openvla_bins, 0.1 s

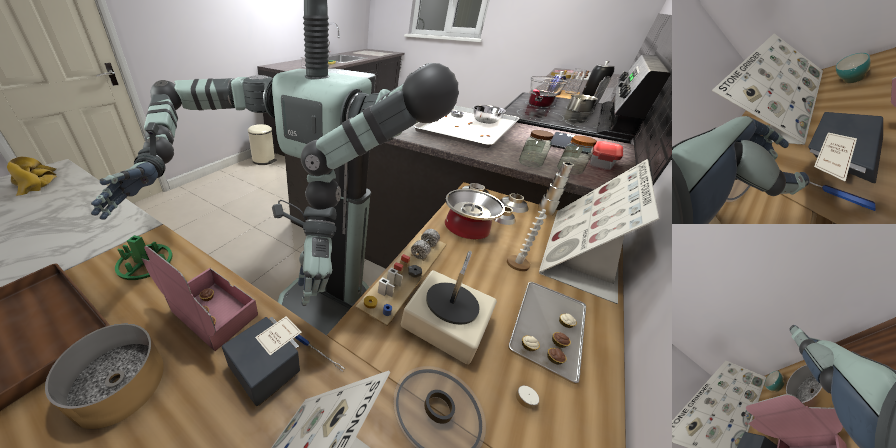R -409 -63 650, 69 51 -52, -73 47 -50, 24, tips 47 87 62, 22 119 83, 4 128 86, -15 121 82. L -66 135 623, -29 84 47, -22 -53 82, 26, tips 12 -12 104, 13 -66 106, 5 -36 62, -8 -34 55. Base. Camera 651, 2 -81 -58

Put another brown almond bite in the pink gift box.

128 128 128 128 128 128 76 128 128 128 128 128 128 128 128 128 128 128 128 146 128 119 127 123 126 86 128 128 128 128 128 128 128 128 128 128 128 128 128 128 128
